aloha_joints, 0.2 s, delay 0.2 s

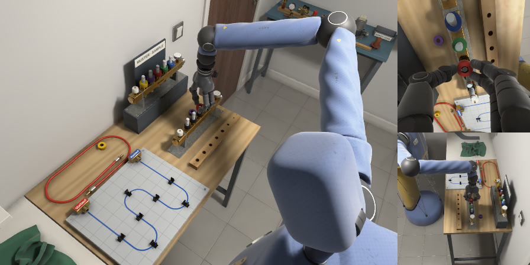R joints 121 50 -132 98 -70 18 -42, 772 -443 171, -2 2 -100, -100 6 2, 24, tips 0 -24 175, 15 23 177, -15 23 177. Torso joints 736. Camera 85 301 1118, 45 -49 -75, -67 -74 9
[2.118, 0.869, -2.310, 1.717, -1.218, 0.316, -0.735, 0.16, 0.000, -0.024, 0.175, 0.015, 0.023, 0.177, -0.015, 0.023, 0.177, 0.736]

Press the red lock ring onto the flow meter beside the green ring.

[2.043, 0.889, -2.250, 1.709, -1.230, 0.271, -0.744, 0.06, 0.000, 0.010, 0.158, 0.015, -0.007, 0.165, -0.015, -0.007, 0.163, 0.735]
